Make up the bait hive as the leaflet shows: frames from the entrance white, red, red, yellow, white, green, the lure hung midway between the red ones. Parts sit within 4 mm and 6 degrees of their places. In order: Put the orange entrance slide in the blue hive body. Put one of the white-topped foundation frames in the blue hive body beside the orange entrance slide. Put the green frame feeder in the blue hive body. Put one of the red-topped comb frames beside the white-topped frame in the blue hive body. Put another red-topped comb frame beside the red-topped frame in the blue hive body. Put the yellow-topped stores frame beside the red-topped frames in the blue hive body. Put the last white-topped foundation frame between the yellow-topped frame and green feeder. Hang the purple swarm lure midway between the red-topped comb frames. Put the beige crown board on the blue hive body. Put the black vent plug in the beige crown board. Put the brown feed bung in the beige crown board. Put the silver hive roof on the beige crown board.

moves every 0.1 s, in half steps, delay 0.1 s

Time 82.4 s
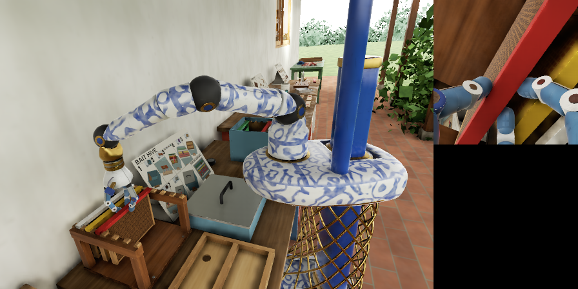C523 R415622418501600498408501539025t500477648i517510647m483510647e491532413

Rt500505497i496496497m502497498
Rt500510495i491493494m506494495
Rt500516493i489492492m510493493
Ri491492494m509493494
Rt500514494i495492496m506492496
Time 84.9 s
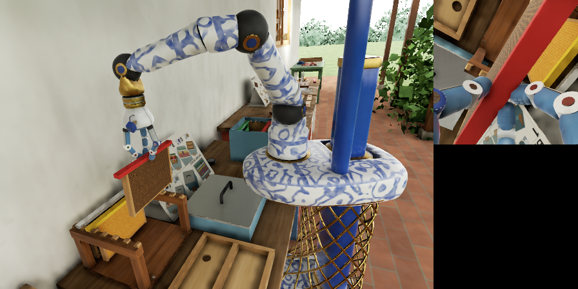C523 R443575417500600498408501539016t500477648i510507644m489507644e521497412

R554498600
R556498602
R555498604
R555498606
R555498604e527472544
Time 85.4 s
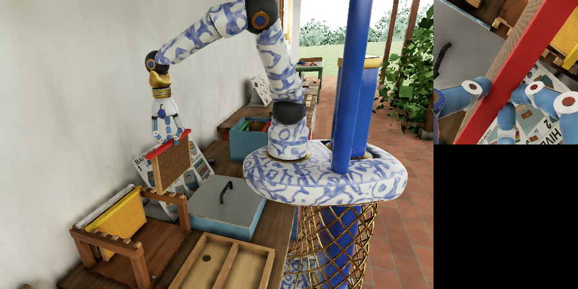C523 R457575444500600498408501539016t500477647i510507644m489507644e530486423

R558498602
R560500602
R558498600
R560498598
R562498599e526486546
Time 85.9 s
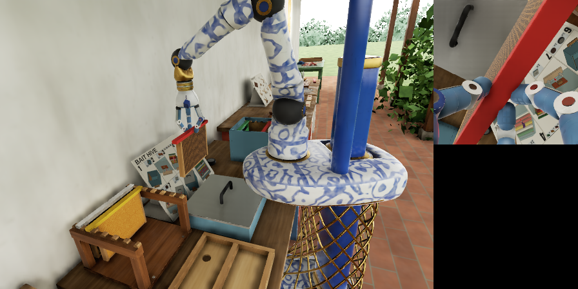C523 R472575471500600498408501539016t500477647i510507644m489507644e537479437

R562498597e523488541
R562498599e519490541
R560498600504502499500e510494535
R558498602e496500528
R556498602e477504521
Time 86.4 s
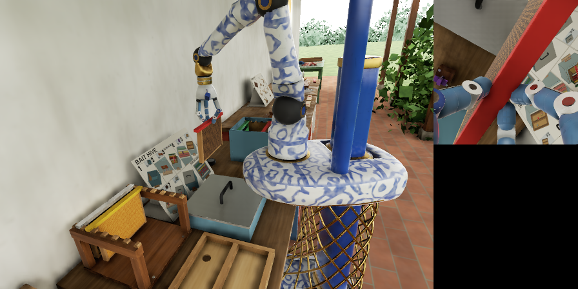C523 R488575497499600498408500539016t500477647i510507644m489507644e543476450

R555498606e459510519
R549498605e445514523
R549498609e437520532
R549500607
R553500606
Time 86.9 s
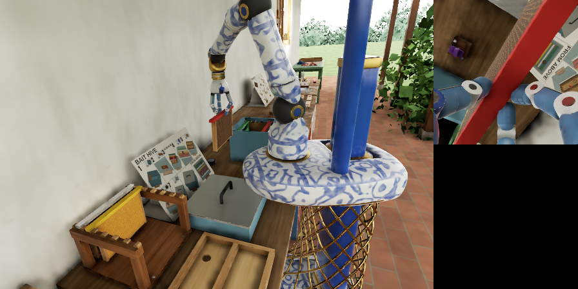C523 R501575525499600498408500540016t500477647i510507644m489507644e532478456

R556498602
R558498600
R562500599
R567500595e476532576
R569498591
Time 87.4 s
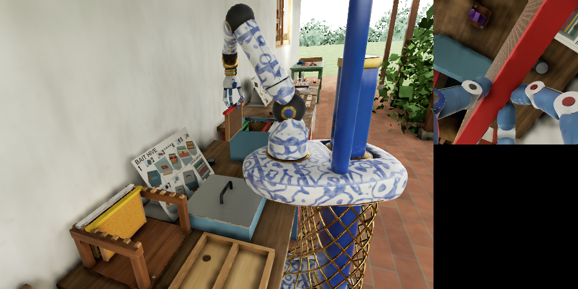C523 R517575552499600499408500540016t500477647i510507644m489507644e522485474

R571498590
R573498590
R573500590
R576500588500500498500
R574500588
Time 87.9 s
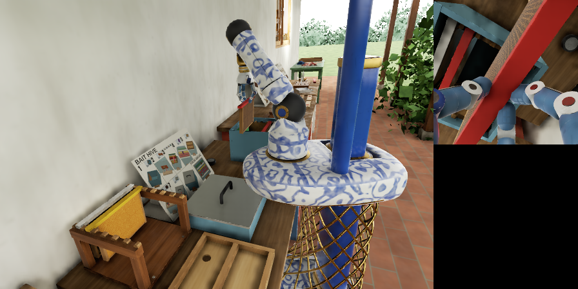C523 R535575576499600499408500540016t500477647i510507644m489507644e523495496

R574498588502500500500
R568498583e545554578
R556500568
R538500549
R519498527
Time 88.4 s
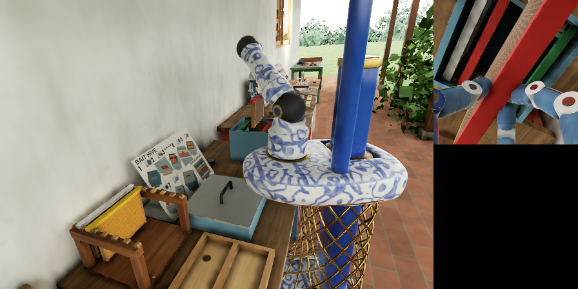C523 R553575597499600498408500539016t500477647i510507644m489507644e534508518

R507498509
hold
hold
R500516502500498498500
R500538502499498496500
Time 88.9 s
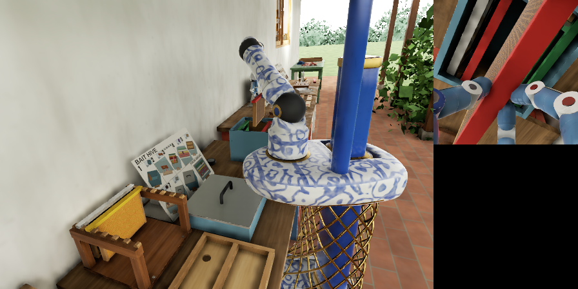C523 R554575599499600499408499539016t500477647i510507644m489507644e536511521

R500556502
R500568500500500498500
R500584500500500498500
R500594500e484534514
R500598500e484540516
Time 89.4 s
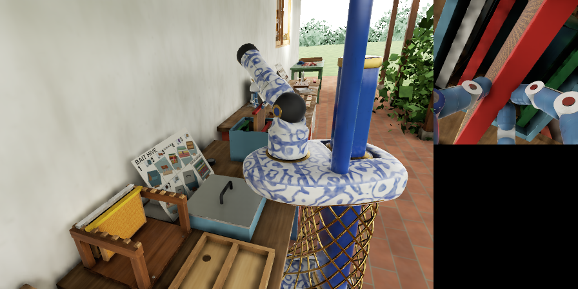C523 R554594600502600498408502539016t500477647i510507644m489507644e534516523

R500594498
R500576498
R500558500
R500544500
R500534500
